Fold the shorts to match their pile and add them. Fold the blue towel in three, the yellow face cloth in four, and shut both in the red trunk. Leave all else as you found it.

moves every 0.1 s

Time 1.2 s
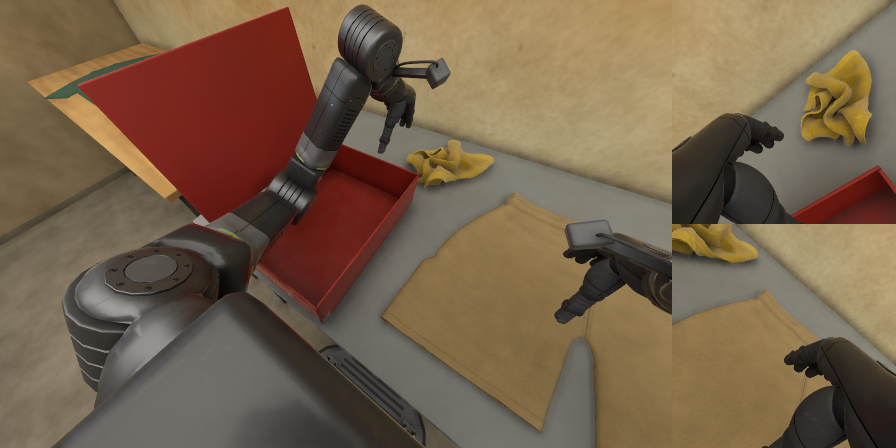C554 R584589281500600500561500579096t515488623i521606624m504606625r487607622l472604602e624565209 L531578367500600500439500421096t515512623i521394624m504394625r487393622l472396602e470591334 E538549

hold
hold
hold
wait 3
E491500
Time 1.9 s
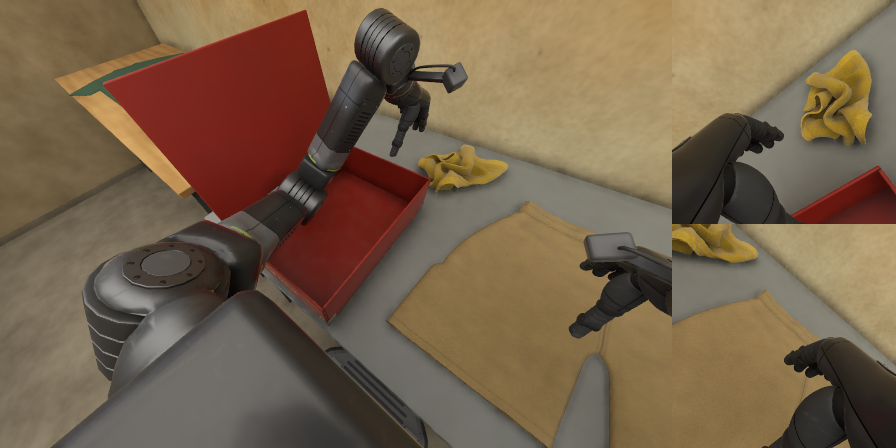C554 R586589278500600500563500577096t515488623i521606624m504606625r487607622l472604602e623565205 L535578366500600500436500423096t515512623i521394624m504394625r487393622l472396602e473591335 E540549

E472500
E443500
E412500
E383500
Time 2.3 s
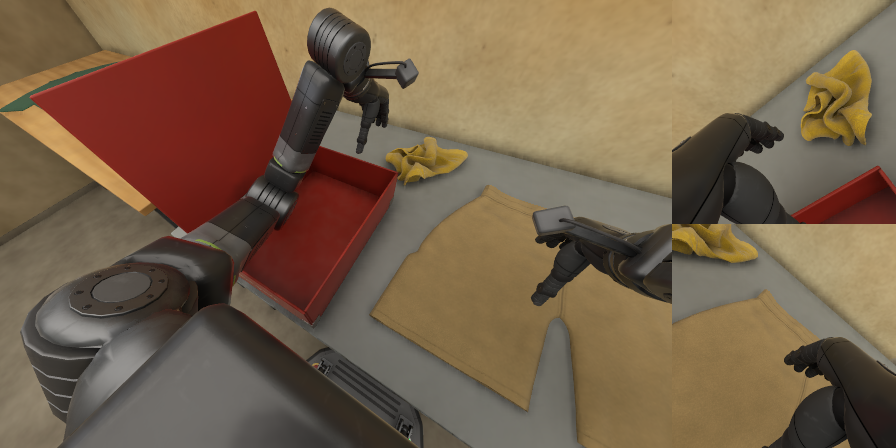C555 R578589290500600500552500585096t515488623i521606624m504606625r487607622l472604602e625565222 L516578370500600500448500415096t515512623i521394624m504394625r487393622l472396602e459590330 E532549

E360500
E344500
E337500
E339500
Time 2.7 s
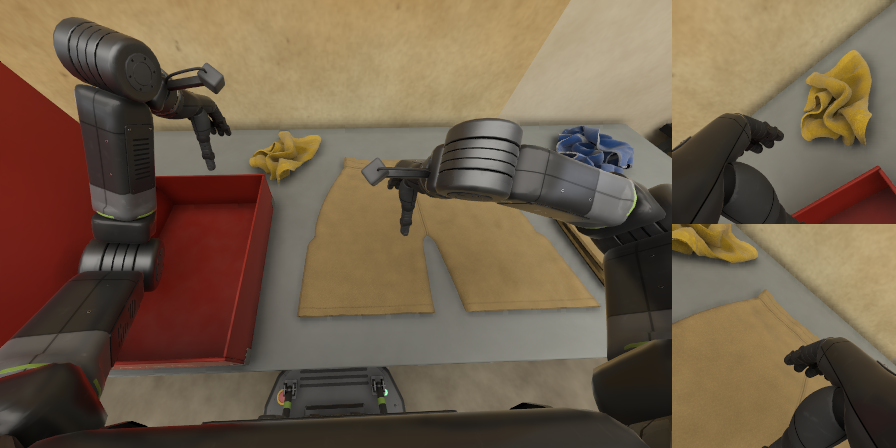C556 R524588325500600500487500599096t515488623i521606624m504606625r487607622l472604602e603564303 L425577348500600500513500401096t515512623i521394624m504394625r487393622l472396602e406590282 E493549

E348500
E365500
E389500
E419500
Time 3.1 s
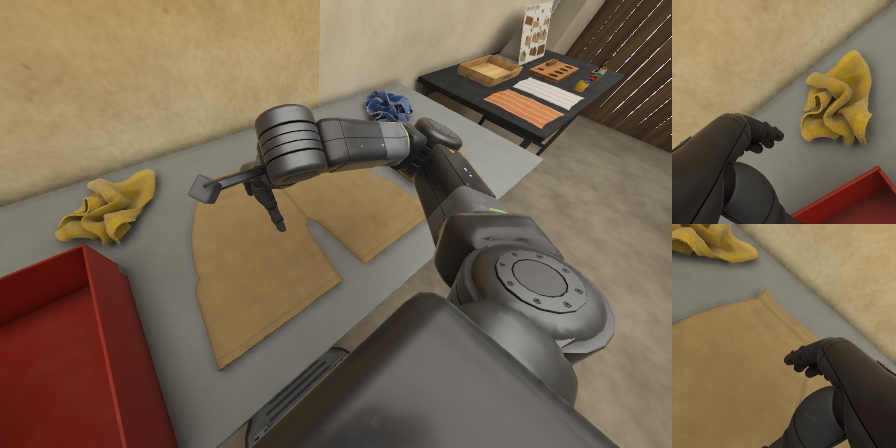C554 R471589324500600500437500578096t515488623i521606624m504606625r487607622l472604602e550565345 L375578291500600500563500422096t515512623i521394624m504394625r487393622l472396602e393591224 E461549

E452500
hold
hold
hold
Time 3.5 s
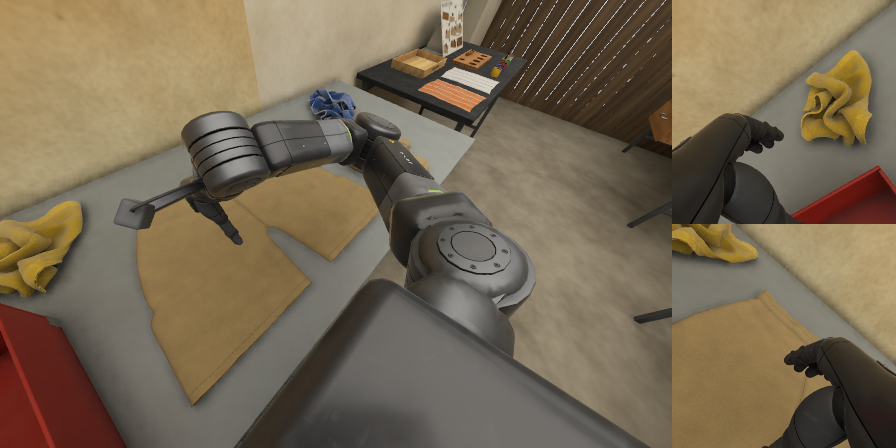C553 R451589315500600500421500562096t515488623i521606624m504606625r487607622l472604602e524565353 L365578262500600500578500438096t515512623i521394624m504394625r487393622l472396602e397591201 E449549

hold
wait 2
R501498499 L501498499
R501493499e502493500 L501493499e501495500
R501485499e504482499 L502484499e503486499
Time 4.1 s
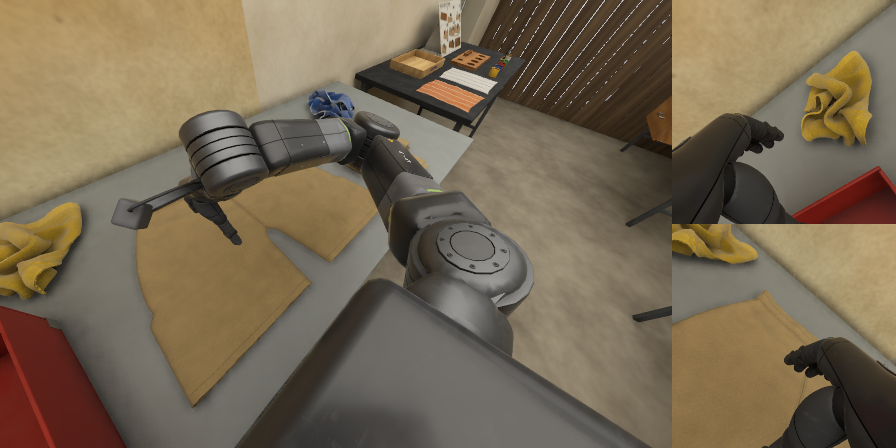C553 R451589315500600500421500562096t515488623i521606624m504606625r487607622l472604602e524565354 L365578262500600500579500438096t515512623i521394624m504394625r487393622l472396602e397591201 E448549

R502478499501500501500e507473497 L502476499501500501500e504477498
R502473499e506469497 L502472499e504473498
R501472499e505471497 L501473499e504473500
R500475500e504473497 L500475500e504474500
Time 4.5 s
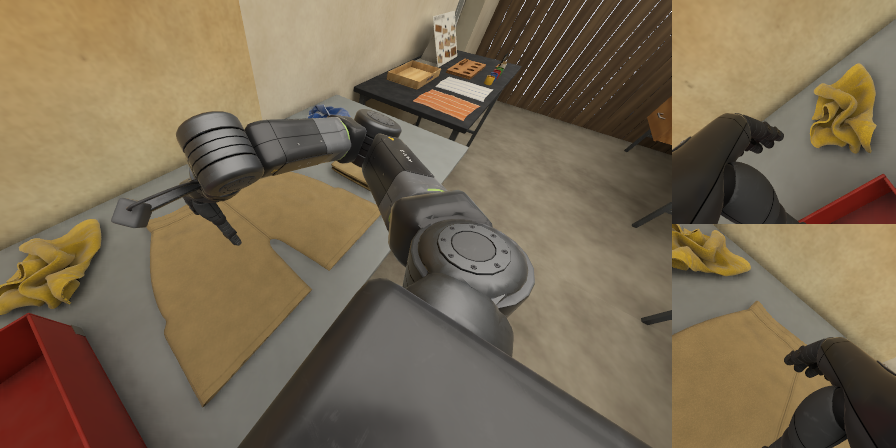C551 R447588318499600500421499561096t515488623i521606624m504606625r487607622l472604602e521563356 L361576265499600501579501438096t515512623i521394624m504394625r487393622l472396602e394591204 E448549

R500479500e505475497 L500479500e505477499
R500480500e505477497 L500481499e504478498
R500479500e504477497 L500480499e504478498
R501481499e504478497 L500481499e504479498
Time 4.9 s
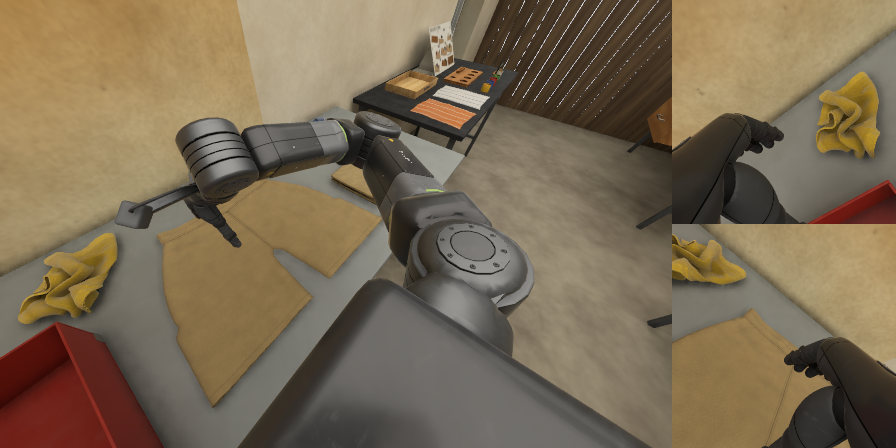C550 R444589320499600500421499561096t515488623i521606624m504606625r487607622l472604602e520561357 L358577267499600501579501438096t515512623i521394624m504394625r487393622l472396602e394589205 E448549

R501483499e504478497 L501483500e505480498
R500487500499500500500e505481498 L501487500499500500500e505483497
Re503489499 Le504491499
L500500499
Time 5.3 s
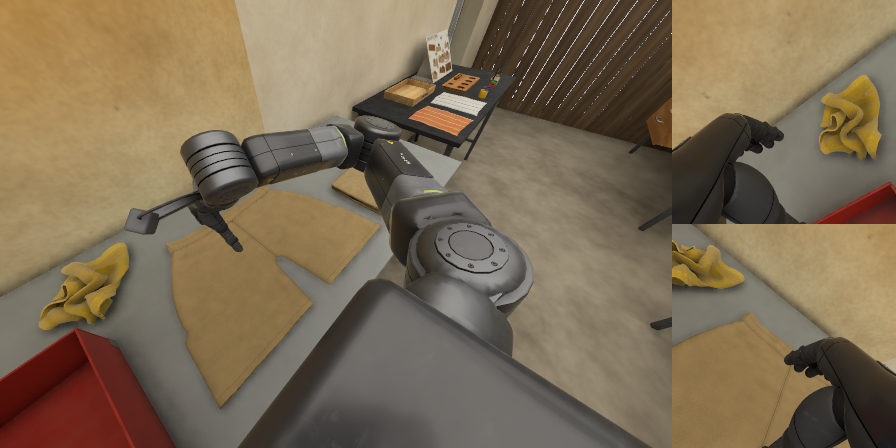C550 R442592322500600499421500561096t515488623i521606624m504606625r487607622l472604602e520562357 L356581269500600499579500438096t515512623i521394624m504394625r487393622l472396602e393591206 E448549

hold
hold
hold
L501497499 E502501
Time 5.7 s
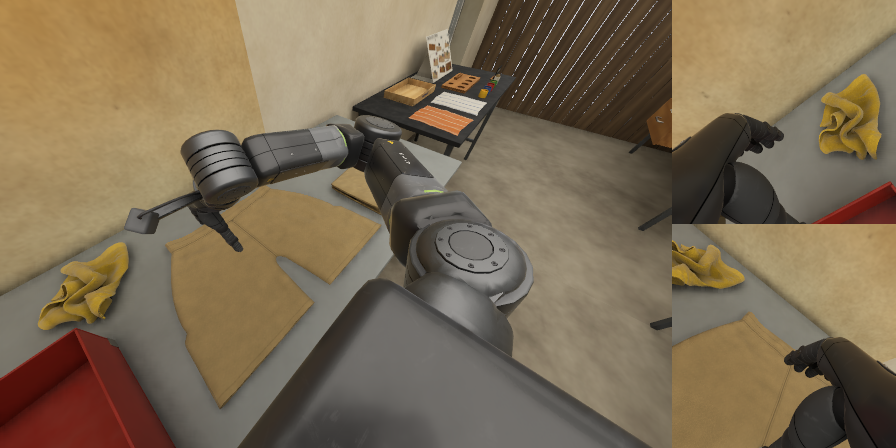C550 R442592322499600499421500561096t515488623i521606624m504606625r487607622l472604602e521562357 L356581269500600500579500438096t515512623i521394624m504394625r487393622l472396602e394591206 E448549

E519503
E549508
E583513
E607516
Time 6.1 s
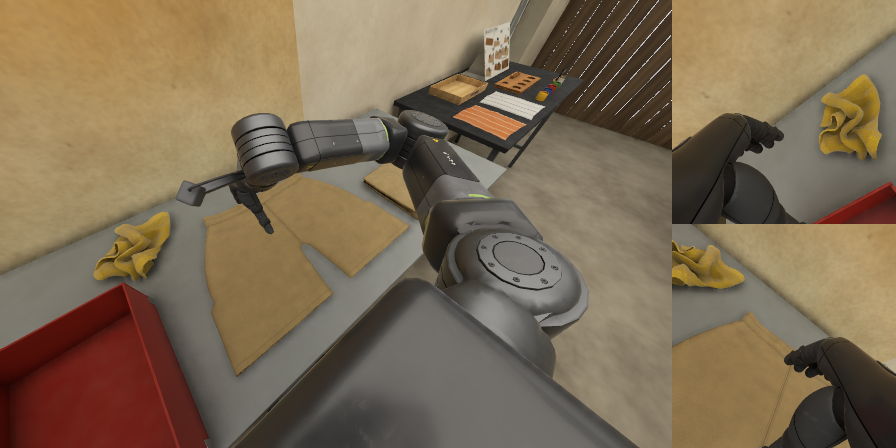C552 R463591333499600500436500577096t515488623i521606624m504606625r487607622l472604602e547561351 L367580300500600500564500423096t515512623i521394624m504394625r487393622l472396602e391590230 E461551

E614517
E601515
E570511
hold
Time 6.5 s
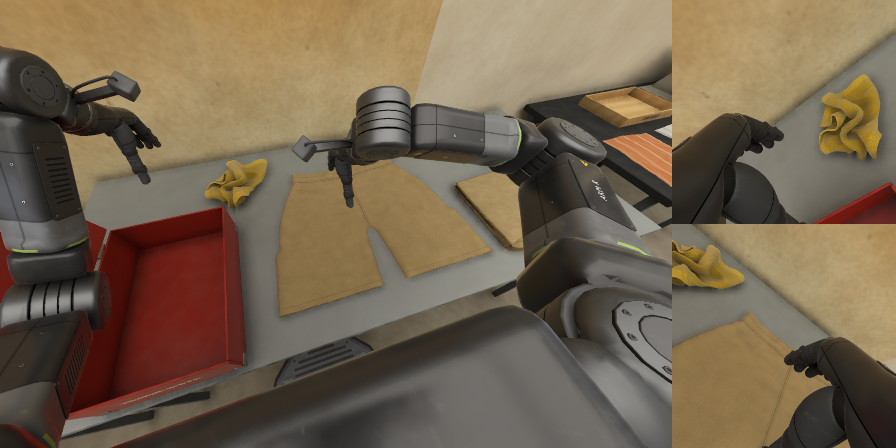C556 R506590340499600500471500596096t515488623i521606624m504606625r487607622l472604602e590560324 L404579347499600500528500404096t515512623i521394624m504394625r487393622l472396602e399589274 E484554

hold
hold
hold
hold
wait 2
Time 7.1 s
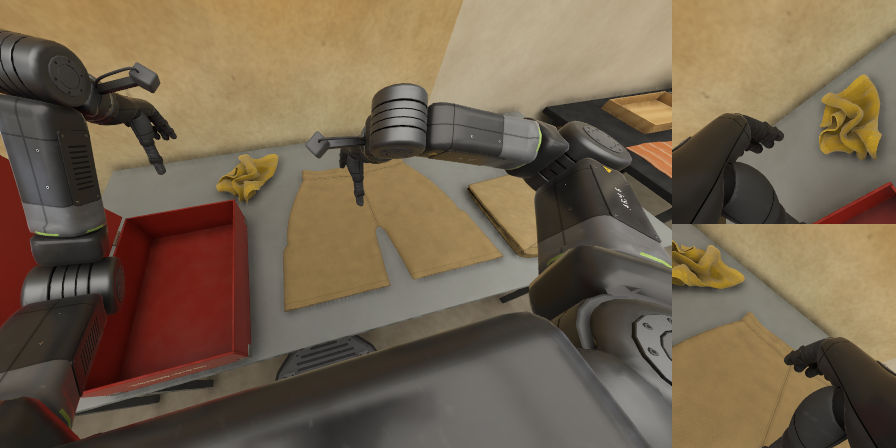C556 R509590340499600500475500597096t515488623i521606624m504606625r487607622l472604602e593560321 L408579350499600500525500403096t515512623i521394624m504394625r487393622l472396602e400589278 E486554

B500496500
B500488500
B500477500
R505499500500500500500 L505498500500500500500 B500467500
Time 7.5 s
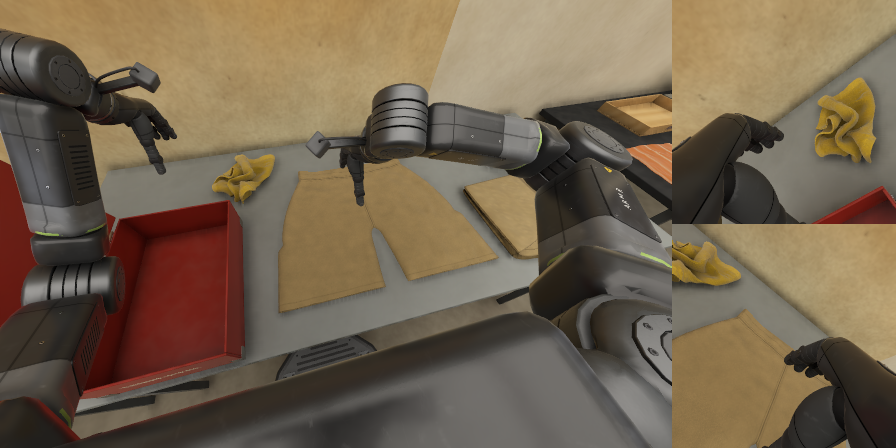C556 R510590340500600500475500597096t515488623i521606624m504606625r487607622l472604602e593560321 L409579351500600500525500403096t515512623i521394624m504394625r487393622l472396602e401589278 E486554

B500457500
B500449500
B500443500
B500440500
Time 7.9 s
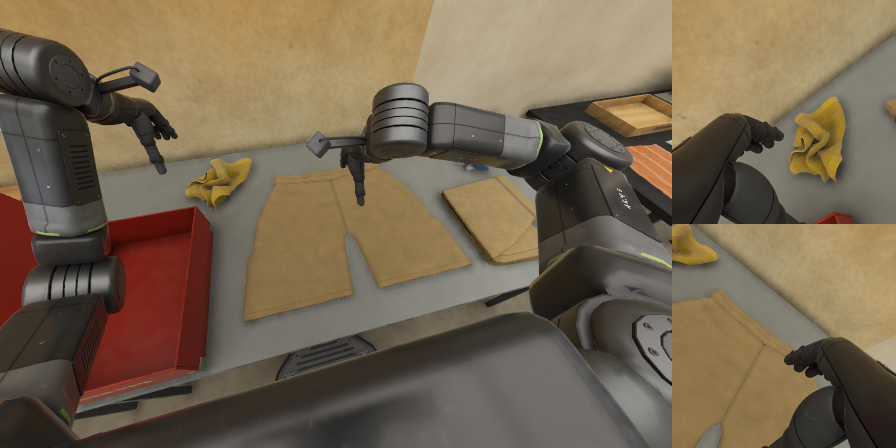C556 R510590340500600500475500597096t515488623i521606624m504606625r487607622l472604602e590560320 L408579350500600500525500403096t515512623i521394624m504394625r487393622l472396602e398589277 E486554

B500438500
B500438500
B500439500
B500444500
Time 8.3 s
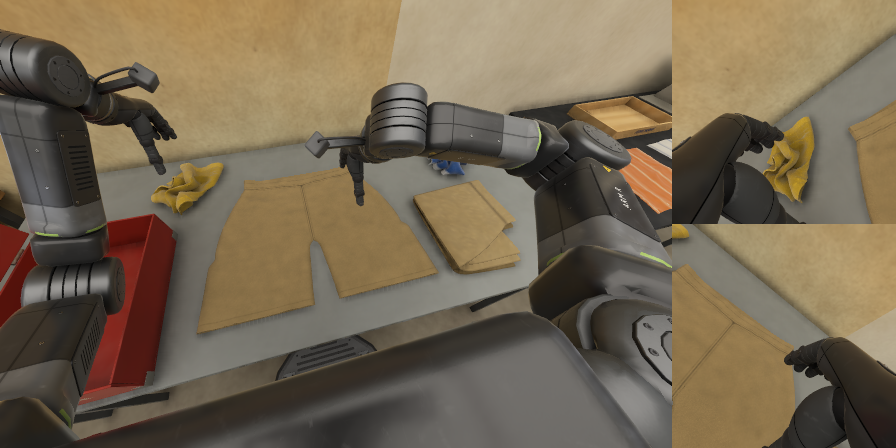C556 R509590340500600500474500597096t515488623i521606624m504606625r487607622l472604602e590560320 L408579350500600500525500403096t515512623i521394624m504394625r487393622l472396602e397589277 E486554

B500451500
R497499498 B500458500
B500467500
B500477500
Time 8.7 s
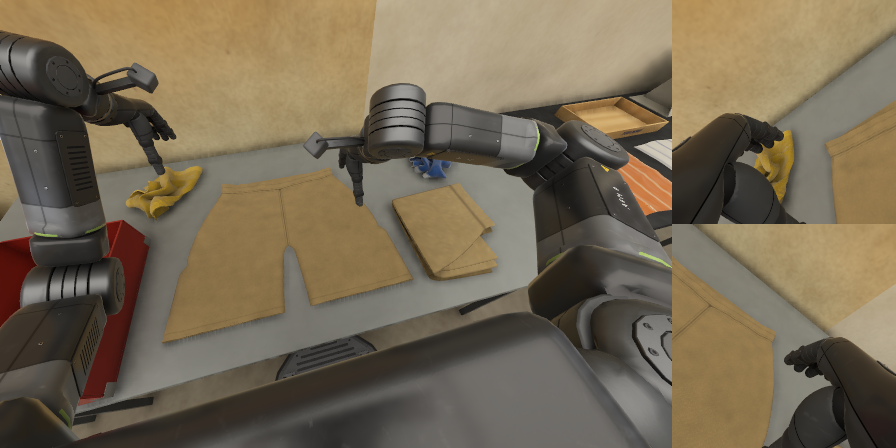C556 R508590340499600500474500597096t515488623i521606624m504606625r487607622l472604602e590560321 L407579350500600500525500403096t515512623i521394624m504394625r487393622l472396602e398589277 E486554

B500488500
hold
hold
hold
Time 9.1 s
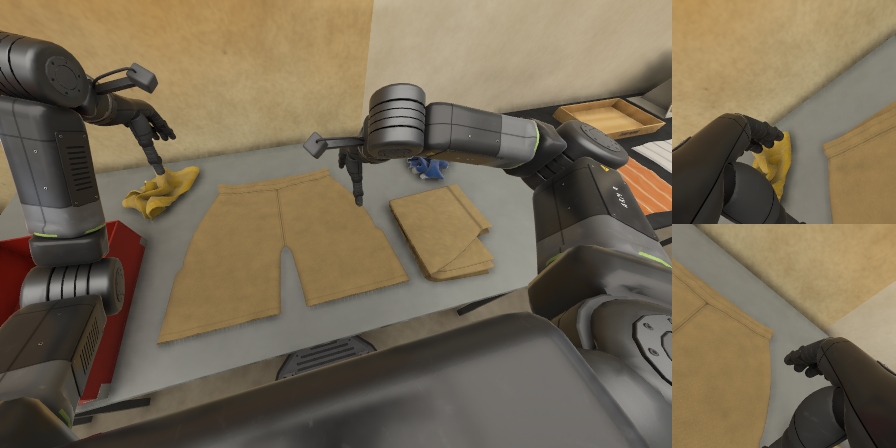C556 R509590340500600500474500597096t515488623i521606624m504606625r487607622l472604602e592560321 L408579350500600500525500403096t515512623i521394624m504394625r487393622l472396602e400589277 E486554

hold
hold
hold
hold
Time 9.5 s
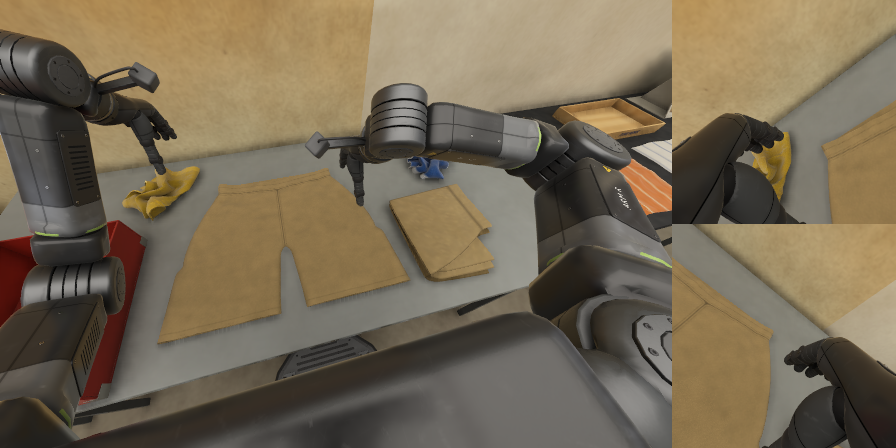C556 R509590340500600500475500597096t515488623i521606624m504606625r487607622l472604602e593560321 L408579350500600500525500403096t515512623i521394624m504394625r487393622l472396602e400589277 E486554

hold
hold
B501496499
B503485497
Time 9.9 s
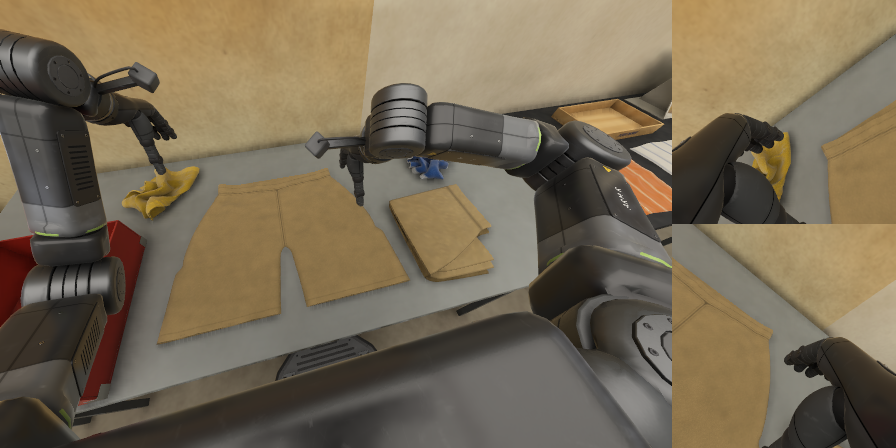C556 R509590340500600500474500597096t515488623i521606624m504606625r487607622l472604602e593560321 L408579350500600500525500403096t515512623i521394624m504394625r487393622l472396602e401589278 E486554

B505471495
B507458493
B509449491
B509445490
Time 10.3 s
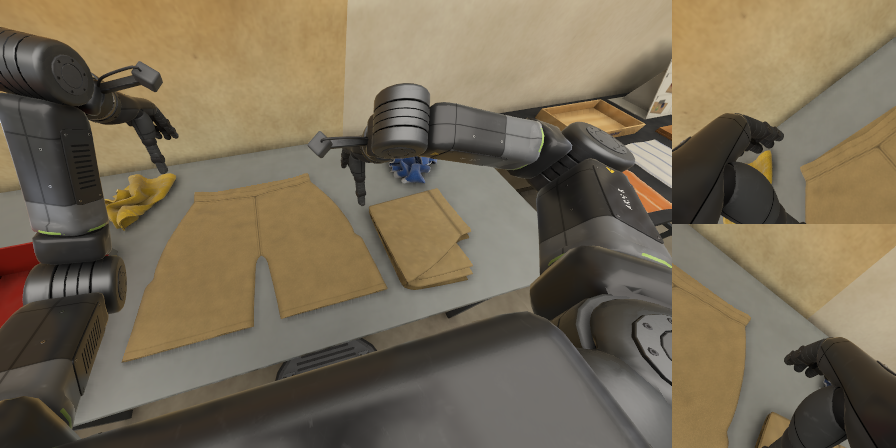C556 R510590341500600500475500597096t515488623i521606624m504606625r487607622l472604602e595560321 L409579351500600500525500403096t515512623i521394624m504394625r487393622l472396602e402589279 E486554

B509447490
B508453492
B506464494
B504478496
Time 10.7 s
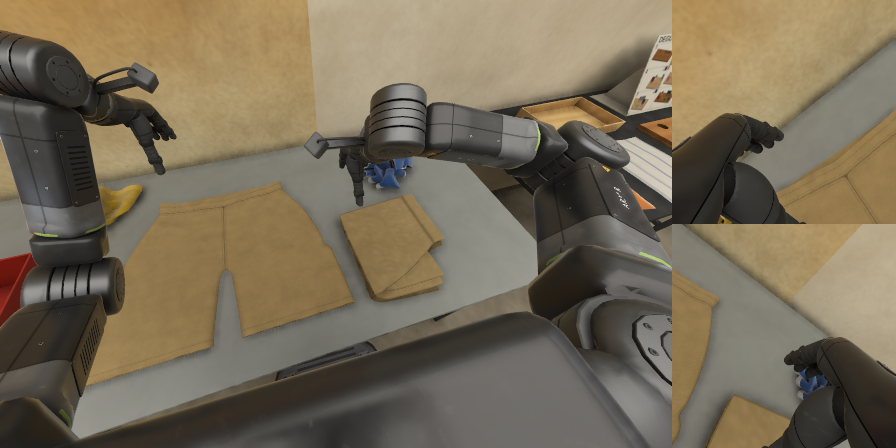C556 R508590340499600500474500597096t515488623i521606624m504606625r487607622l472604602e589560320 L407578350499600500525500403096t515512623i521394624m504394625r487393622l472396602e397589276 E486554

B501491498
hold
hold
hold
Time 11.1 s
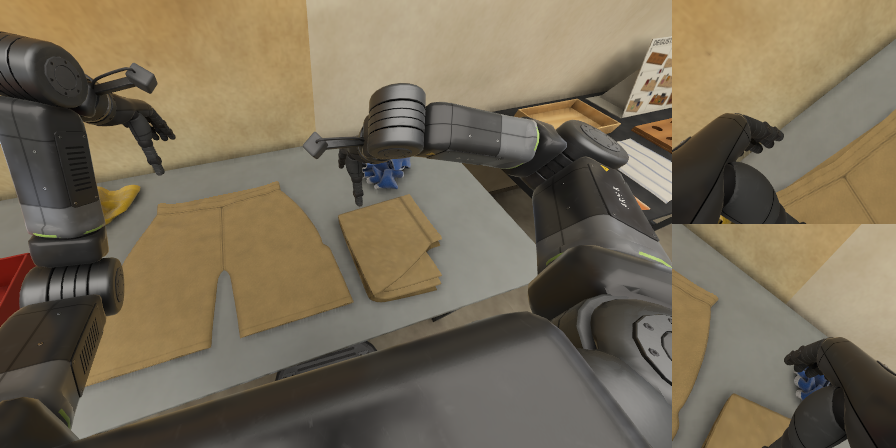C556 R509589340500600500474500597096t515488623i521606624m504606625r487607622l472604602e593560322 L408579350500600500525500403096t515512623i521394624m504394625r487393622l472396602e400589277 E486554

hold
hold
hold
hold
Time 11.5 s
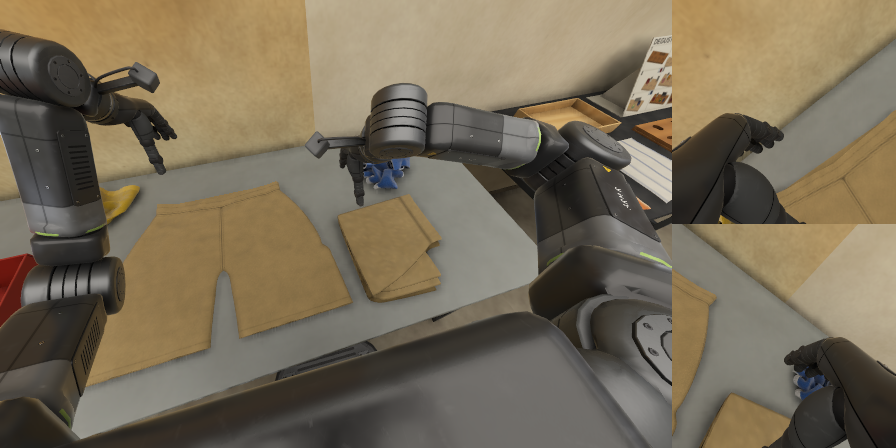C556 R509590340500600500475500597096t515488623i521606624m504606625r487607622l472604602e593560321 L408579350500600500525500403096t515512623i521394624m504394625r487393622l472396602e400589277 E486554

hold
R498499496500496500500t500503501i500497501m500497500r500497500l500498501 L503500501500503501500t500497501i500503501m500503500r500503500l500502501
R497500493500492500500t500508501i500492501m500491500r500491500l500494503 L508502503501506502500t500492501i500508501m500509500r500509500l500506503
R496501490500488500500t500512501i500489501m500488500r500488500l500492504 L513504506501510503500t500488501i500511501m500512500r500512500l500508504
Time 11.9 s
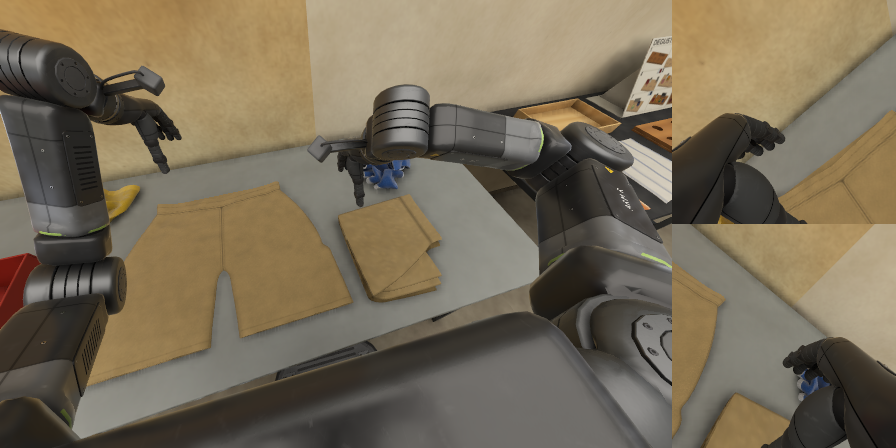C556 R508590339500600500467500594091t515494624i521599626m504600625r488600622l472600604e594560321 L410579352498600501519501402091t515506624i521401626m504400625r488399622l472400604e401589278 E486554

R496502487500485500500t500512500i500488500m500488500r500488500 L515506507501512504500t500488500i500512500m500512500r500512500
R496503486500484500500t500511500i500489500m500488500r500488500l501495502 L516508509501512505500t500489500i500511500m500512500r500512500l501505502
R495505485500484500500t500512500i500489500m500488500r500488500l501493503 L516510509501512504500t500488500i500511500m500512500r500512500l501507503
R495507484500483500500t500513500i500489500m500488500r500488500l500488503 L515512510501512504500t500487500i500511500m500512500r500512500l500512503
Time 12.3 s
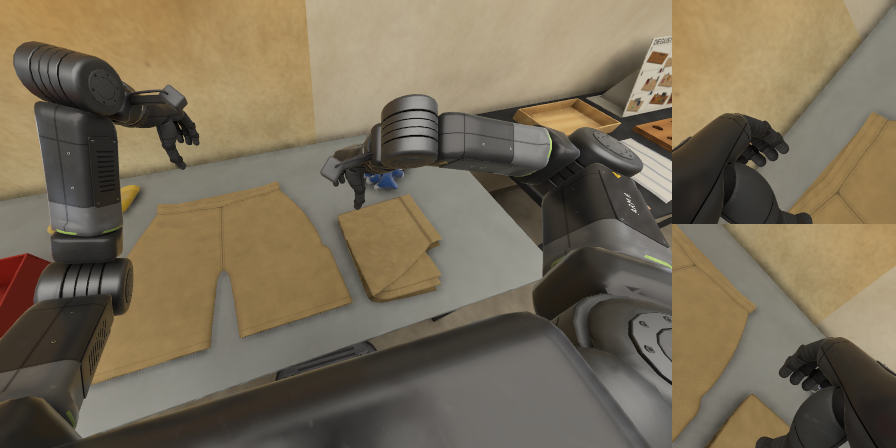C556 R507592334500600500449500586065t515506624i521586626m504587625r488587622l473594607e596561319 L416583355493600502504502400065t515493624i521414626m504413625r488413622l472406607e402590278 E486554

R496508484500483500500t500506500i500499500m500499500r500496500 L514513510501512504500t500494500i500501500m500501500r500505500
R496509484500484500500t501519498i500492499m500497499r500496500l500491500 L514515510501513504500t501482498i500508499m500503499r500504500l500509500
R496511483500484501500t500501500i500496500m500496500l500499500 L514516511502513504500t500499500i500504500m500504500r500503500l500501500
R497512483500484501500t500507499i500494499r500497500l500498500 L513517511502512504500t500492499i500506499l500502500
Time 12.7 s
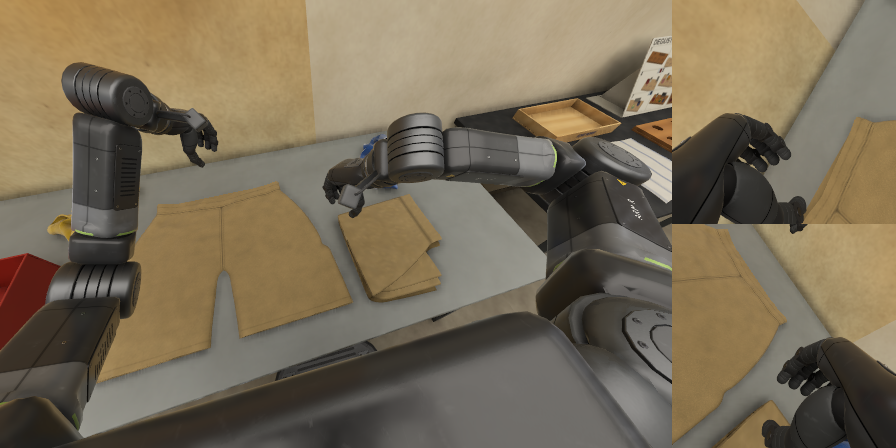C556 R505597326500600500428500569043t515520624i521577625m504579625r488579622l472583609e600563316 L422590361486599506483504401043t515480624i521423625m504421625r488421622l472417609e404592278 E486554

R497513483500484500500t499494500i500500501 L514518512501512504500t499505500i500500501r500501500
R497514482500484500500t500496500i500501500 L514520512501512504500t500504500i500499500
R498515483500484500500 L513521512501512504500
R498515482500484500500 L512522512502513504500
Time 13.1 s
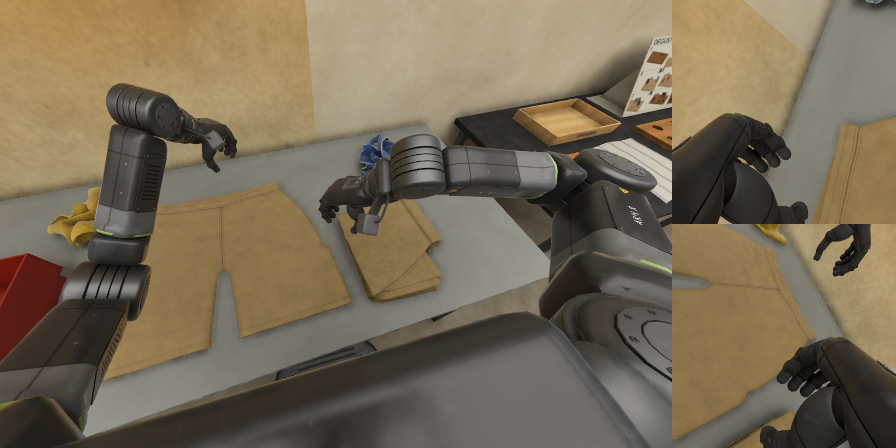C556 R504602320500600500415500553046t515516624i521578625m504578625r488578622l472581610e603566313 L427598366482598509468503405046t515484624i521422625m504423625r488422622l472419610e407594278 E486554

R497515481500484500500 L512521513502513505500
R498517480500484500500 L512523513501512505500
R498518481500484500500 L513523513501512504500
R498518481500484500500 L512523513501512504500
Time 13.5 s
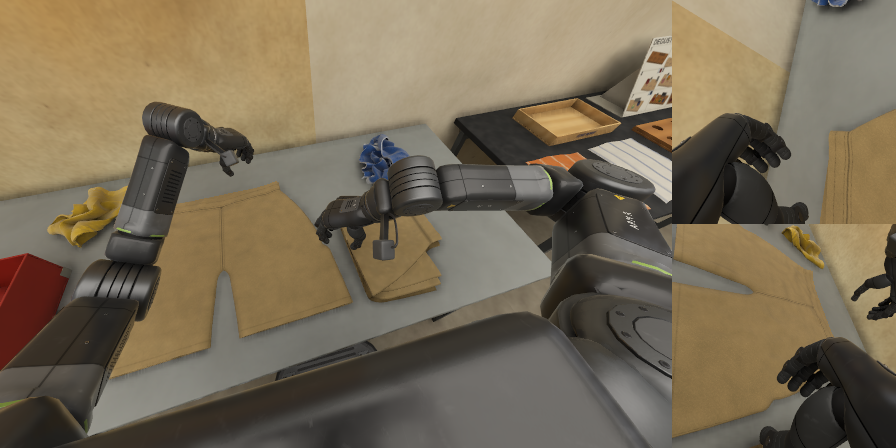C556 R503610312500600500404500528047t515516624i521578625m504577625r488578622l472581610e604569311 L433609373477596515449501414047t515484624i521422625m504423625r488422622l472419610e410595279 E486554

R498519481500484500500 L512524514502513504500
R499521480500484500500 L511525514503513504500
R499523480500484500500 L511527513504513504500
R499525480500485500500e499505499 L510527513504512504500
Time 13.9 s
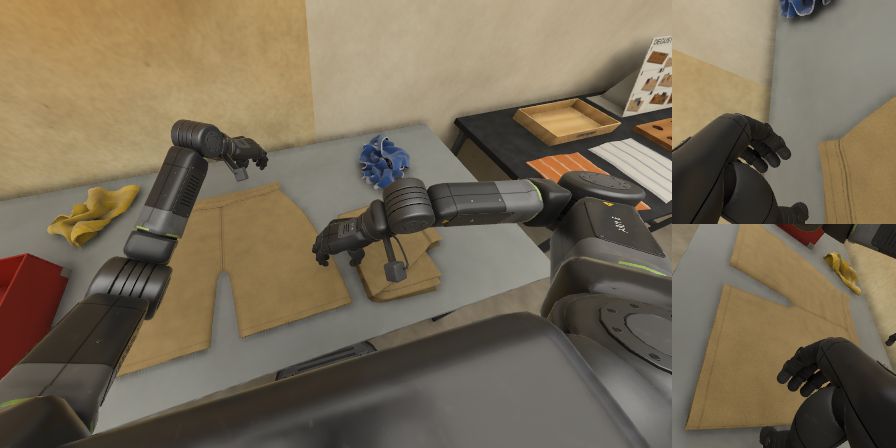C556 R502620304500600501400500505047t515516624i521578625m504577625r488578622l472581610e604573310 L437621380475594523434500425047t515484624i521422625m504423625r488422622l472419610e413596281 E486554

R499526481500486500500e497494505 L509527513504511504500
R499527482500487500500e493478513 L508527513504511503500
R500530482500488500500e487472518 L507530513504511503500
R501529483500489500500e484476518 L506528512504510503500
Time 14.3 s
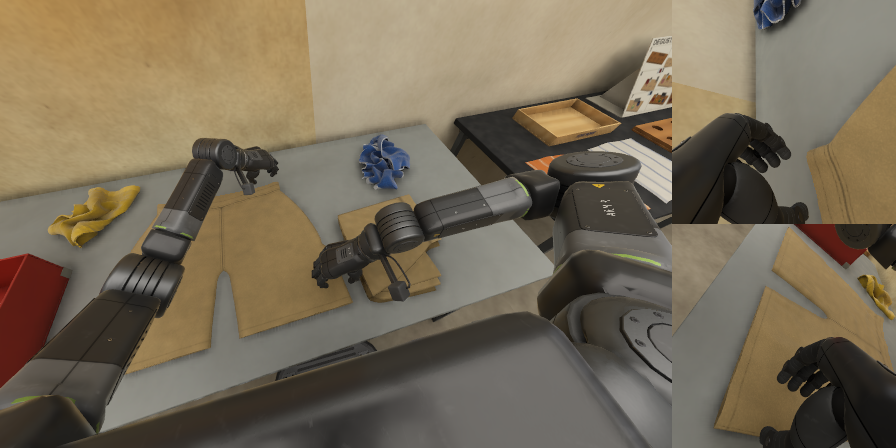C556 R502632297500600501401500487047t515516624i521578625m504577625r488578622l472581610e601566314 L441633386474591531423500437047t515484624i521422625m504423625r488422622l472419610e417597282 E486554

R502525485499490500500e484485514 L505524510503508502500
R502516489499493500500e490493508 L503515507503505502500
R501507494500497500500e496498503 L502505502502503501500
hold
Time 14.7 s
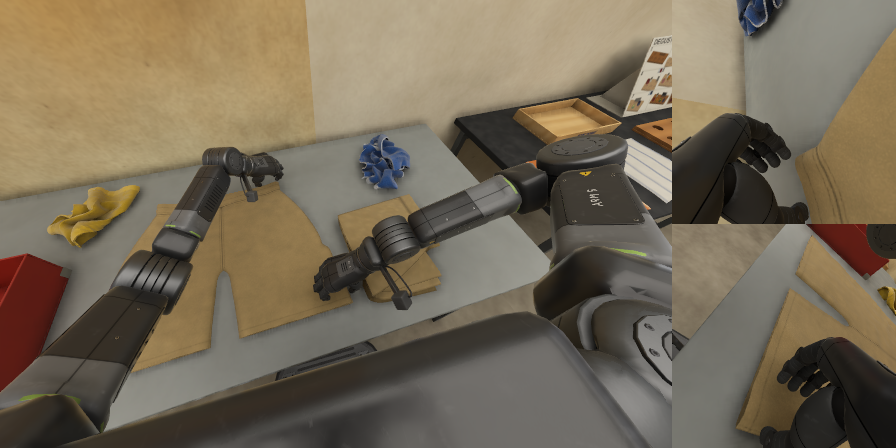C556 R503638293499600500402499478047t515516624i521578625m504577625r488578622l472581610e597563318 L442639389475590536418500442047t515484624i521422625m504423625r488422622l472419610e421597283 E486554

L499498499
hold
hold
hold
hold
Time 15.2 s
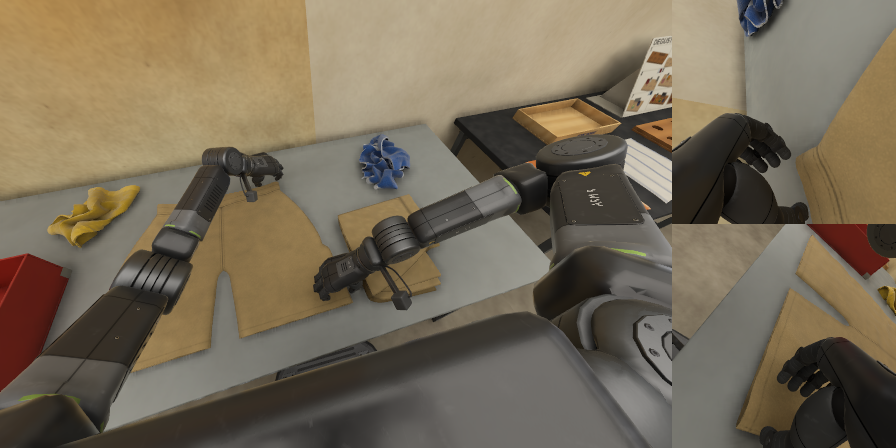C556 R503639293500600500402500479047t515516624i521578625m504577625r488578622l472581610e597563318 L442639389475590536418500442047t515484624i521422625m504423625r488422622l472419610e421597284 E486554

R499498498 L500497498
R498498498
hold
hold
hold
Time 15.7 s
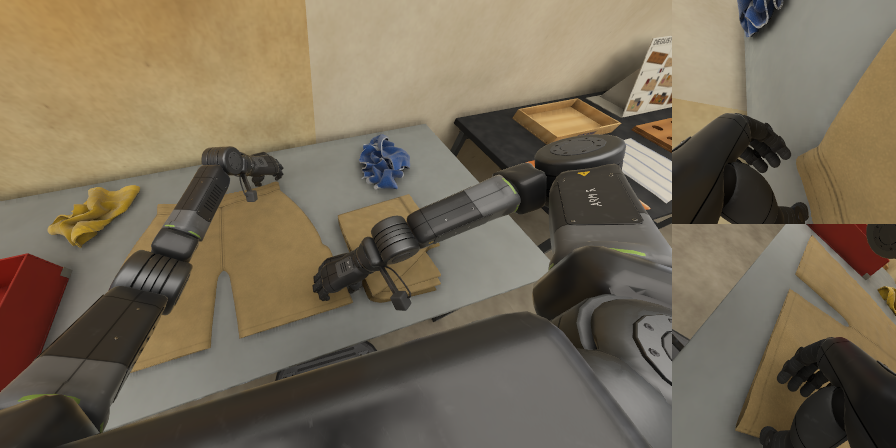C556 R503638293500600500402500479047t515516624i521578625m504577625r488578622l472581610e596563318 L442638389475590536418500442047t515484624i521422625m504423625r488422622l472419610e420597284 E486554

R500503499 L500502496500502499500
R500506499e496498503 L501506494501504498500
R500508499e496497504 L501508493501506498500
R500507499e495499503 L501508493501506498500
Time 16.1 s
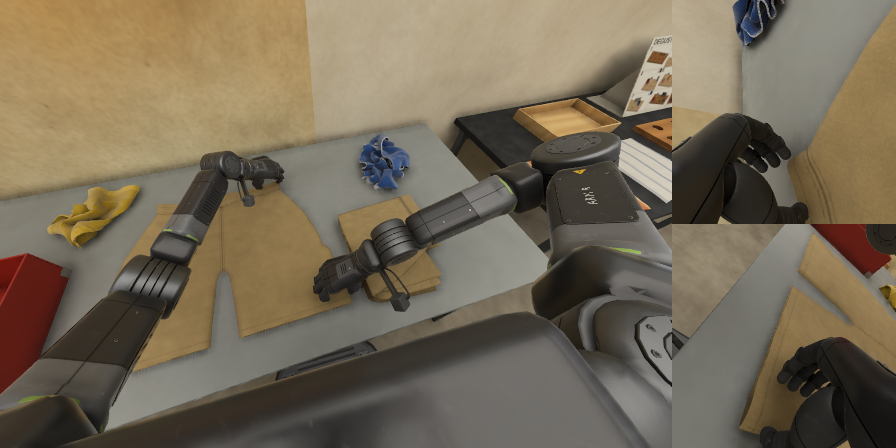C556 R503641293500600500402500479047t515516624i521578625m504577625r488578622l472581610e595562319 L443641387479590538415502447047t515484624i521422625m504423625r488422622l472419610e420599282 E486554

R500508499 L500507494501506498500
R500507499 L501507494501505498500
R500504499 L501503496501503499500
L500501497
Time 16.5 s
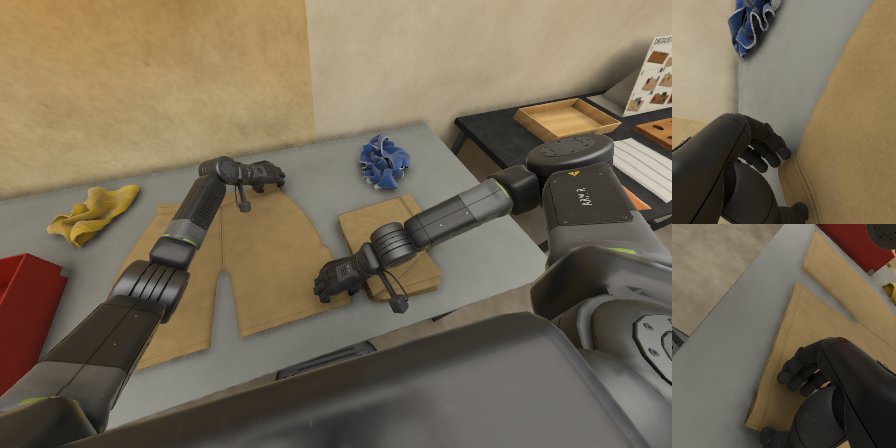C556 R503643293500600500402500479047t515516624i521578625m504577625r488578622l472581610e595563319 L443643385483590541412505453047t515484624i521422625m504423625r488422622l472419610e419600280 E486554

hold
hold
R500502499 L500501499
R500504499 L500503499
